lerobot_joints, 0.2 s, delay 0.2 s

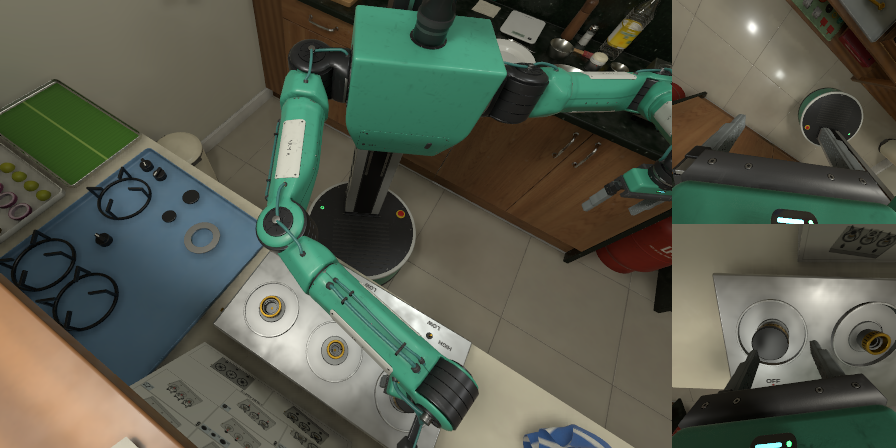R joints 82 4 -73 55 73 -98 64, 732 1 138, 1 -1 -100, -28 -96 1, 74. L joints 103 105 -81 130 -79 108 -153, 312 506 244, 0 0 -100, 0 -100 0, 110. Torso joints 610. Base. Camera 727 -186 833, -46 4 -89, -6 100 7
{"right_j1.pos": 82.1, "right_j2.pos": 4.1, "right_j3.pos": -73.3, "right_j4.pos": 54.7, "right_j5.pos": 73.1, "right_j6.pos": -98.3, "right_j7.pos": 64.4, "right_grip.pos": 68, "left_j1.pos": 102.8, "left_j2.pos": 105.0, "left_j3.pos": -81.0, "left_j4.pos": 130.0, "left_j5.pos": -78.6, "left_j6.pos": 108.4, "left_j7.pos": -153.4, "left_grip.pos": 100, "t1.pos": 610.2, "forward.pos": 0.0, "left.pos": 0.0, "turn_left.pos": 0.0}

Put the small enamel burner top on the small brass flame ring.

{"right_j1.pos": 79.5, "right_j2.pos": 19.5, "right_j3.pos": -71.8, "right_j4.pos": 76.9, "right_j5.pos": 76.0, "right_j6.pos": -101.9, "right_j7.pos": 71.1, "right_grip.pos": 50, "left_j1.pos": 102.8, "left_j2.pos": 105.0, "left_j3.pos": -80.9, "left_j4.pos": 129.9, "left_j5.pos": -78.5, "left_j6.pos": 108.5, "left_j7.pos": -153.5, "left_grip.pos": 100, "t1.pos": 608.9, "forward.pos": 0.0, "left.pos": 0.0, "turn_left.pos": 0.0}
